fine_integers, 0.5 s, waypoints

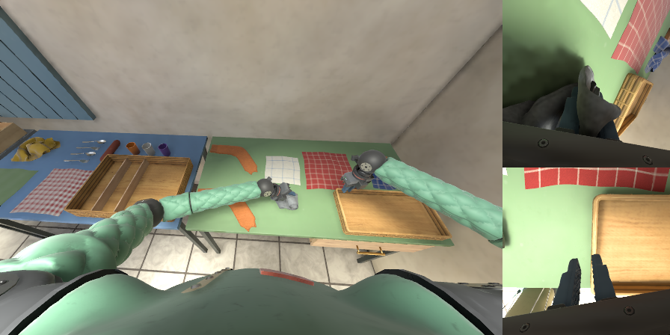R 540 -458 972, 0 0 -100, 18 -98 0, 16. L 584 -228 838, 14 -77 -62, 11 -61 78, 14. Base. Head 0 52. Camera 136 -6 1669, 61 0 -79, 0 -100 0
54009,-45840,97217,31281,2807,57,1603,58366,-22816,83751,22325,2022,973,1371,0,0,0,0,9073

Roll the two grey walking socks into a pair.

54013,-45839,97220,31281,2808,57,1603,58597,-23673,84762,21904,1815,922,5821,2,5,0,0,9073
